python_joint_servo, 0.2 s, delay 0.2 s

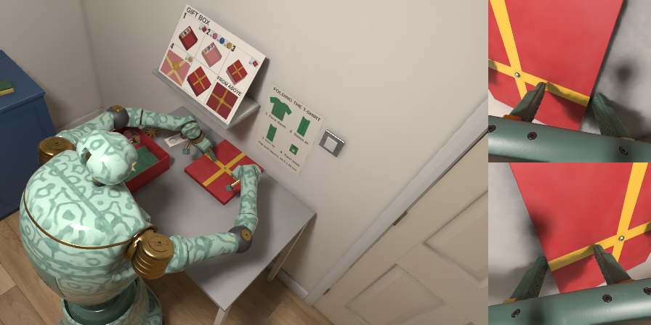R joints 77 26 -68 69 91 -75 -125, 674 -122 815, 32 35 -88, -12 94 33, 70. L joints 88 23 -87 68 -119 64 26, 673 77 817, 32 -34 -88, 11 94 -33, 70. Torso joints 239. Base. Camera -160 -599 2097, 56 32 -77, 65 -74 16
right.servo_j([1.349, 0.453, -1.186, 1.211, 1.588, -1.307, -2.177])
right.gripper.move(0.070)
left.servo_j([1.528, 0.393, -1.512, 1.190, -2.072, 1.115, 0.446])
left.gripper.move(0.070)
torso.move(0.239)
base.move(0.000, 0.000, 0.000)

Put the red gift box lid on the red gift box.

right.servo_j([1.351, 0.439, -1.189, 1.206, 1.580, -1.306, -2.167])
left.servo_j([1.530, 0.377, -1.514, 1.181, -2.077, 1.116, 0.455])
